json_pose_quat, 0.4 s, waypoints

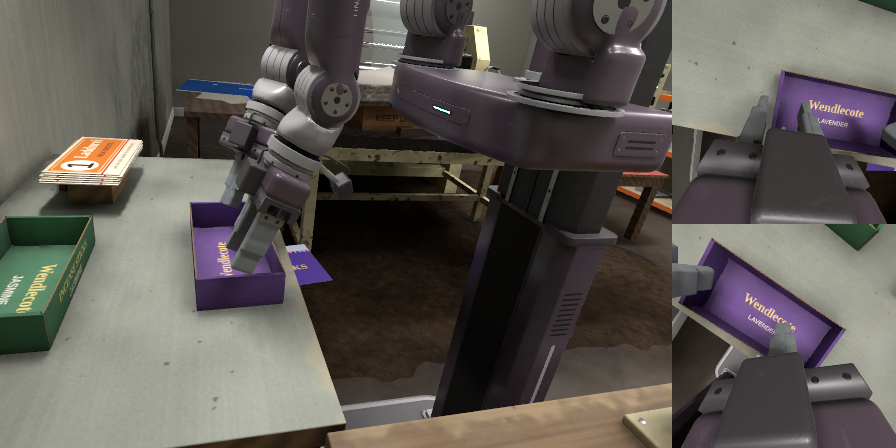R 429 -31 88, 38 29 -88, 71 -70 8, 0. L 426 128 78, 41 3 -91, 7 -100 0, 44. Base. Camera 472 640 357, -28 -87 -41, -96 26 11
{"right": {"position": [0.429, -0.031, 0.088], "rotation": [0.057, -0.890, -0.385, -0.238], "gripper": 0.000}, "left": {"position": [0.426, 0.128, 0.078], "rotation": [0.009, -0.977, -0.032, -0.212], "gripper": 0.044}, "base": [0.000, 0.000, 0.000]}

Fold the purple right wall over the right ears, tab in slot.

{"right": {"position": [0.433, 0.004, 0.073], "rotation": [0.080, -0.818, -0.516, -0.240]}, "left": {"position": [0.426, 0.127, 0.078], "rotation": [0.014, -0.976, -0.029, -0.213]}}
